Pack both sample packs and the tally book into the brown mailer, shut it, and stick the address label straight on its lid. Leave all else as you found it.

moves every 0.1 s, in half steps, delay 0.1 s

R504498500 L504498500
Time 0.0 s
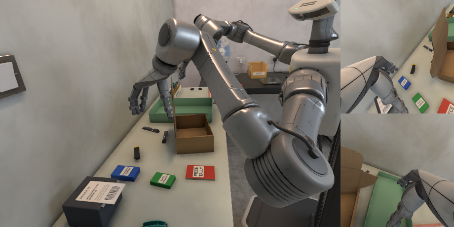C522 R522558508500600500417500556104t509490633i525612635m507613635r489613631e596511564 L483556393500600500583500444104t509510633i525388635m507387635r489387631e544558320

R504494500 L504492500
R502482500e498486498 L502480500e500480500
R502464500e498470498 L502464500e498466500
R504450500e498460498 L504450500e498456502
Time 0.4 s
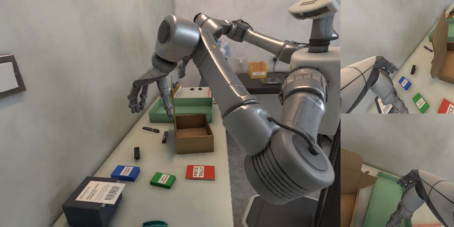C522 R521554508500600500417500556104t509490633i525612635m507613635r489613631e596508564 L483552393500600500583500444104t509510633i525388635m507387635r489387631e544554320

R504452500e498460498 L504450500e498454502
R504458500e498462498 L504456502e498458500
R502464500e498466500 L502464500e500464500
R502462502e498464500 L502462500e500464500
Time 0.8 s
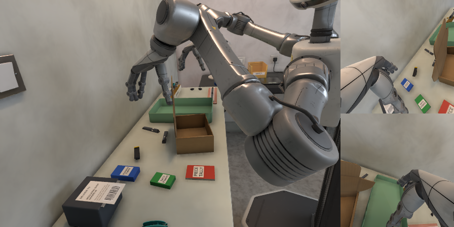C522 R522545508500600500417500556104t509490633i525612635m507613635r489613631e596499563 L483543393500600500583500444104t509510633i525388635m507387635r489387631e543545321

R504460500e496464500 L504460500e500460500
R504458500e496460500 L504456500e500458500
R504462500e496462500 L504462500e502460500
R502474500e496470500 L504474500e502470498
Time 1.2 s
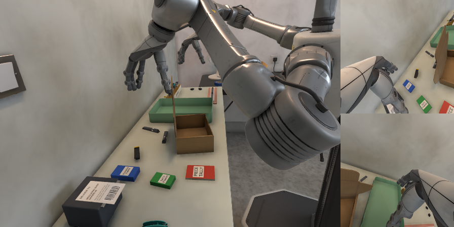C522 R522536508500600500417500556104t509490633i525612635m507613635r489613631e596490564 L483534393500600500583500444104t509510633i525388635m507387635r489387631e543537321

hold
hold
hold
hold
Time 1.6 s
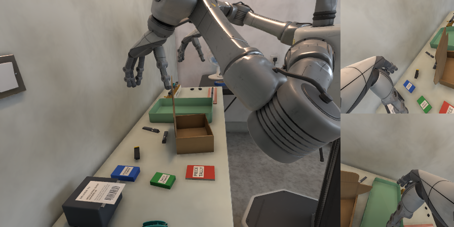C522 R521535508500600500417500556104t509490633i525612635m507613635r489613631e595489564 L483534393500600500583500444104t509510633i525388635m507387635r489387631e544535320

hold
B499499502
B497497510
B494493523
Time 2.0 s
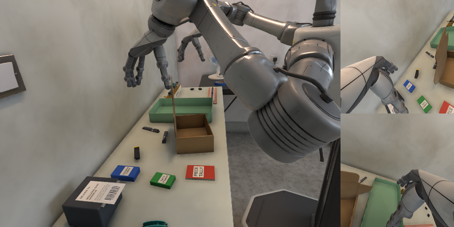C522 R521535507500600500417500555104t509490633i525612635m507613635r489613631e595489563 L484534392500600500583500445104t509510633i525388635m507387635r489387631e546535319

B491489538
B488485550
L506496500 B486482560
B484479568
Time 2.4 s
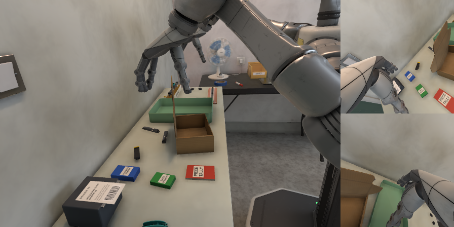C522 R521535491500600500410500543104t509490633i525612635m507613635r489613631e585489558 L500533372500600500590500457104t509510633i525388635m507387635r489387631e571535309

B483477573
B482476576
B483477575
B484478572
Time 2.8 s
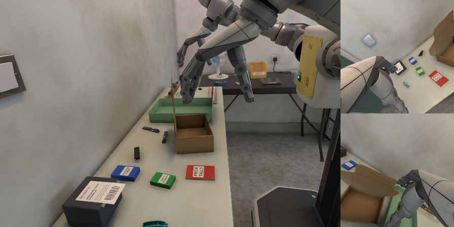C522 R524535467500600500402500522104t509490633i525612635m507613635r489613631e572489546 L530533347500600500597500478104t509510633i525388635m507387635r489387631e613535301

R502498502 B485480566
B486483557
B489486546
B492490534
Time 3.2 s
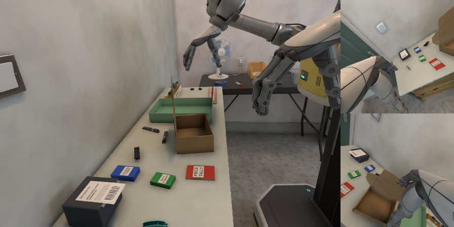C522 R530535449500600500400500505104t509490633i525612635m507613635r489613631e564489535 L556533331500600500600500495104t509510633i525388635m507387635r489387631e646535300

B495494520
hold
hold
hold
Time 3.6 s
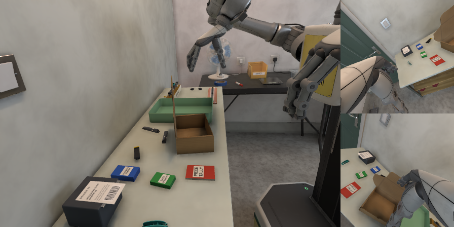C522 R531535446500600500400500502104t509490633i525612635m507613635r489613631e563489533 L562533329500600500600500498104t509510633i525388635m507387635r489387631e653535301

hold
hold
R503498518t500502501i500498501m500497500r500497500 L497506514500508500500t500497501i500503501m500503500r500503500
R497500536t501506501i500494501m500494500r500494500 L486520527500518500500t501494501i500506501m500506500r500506500
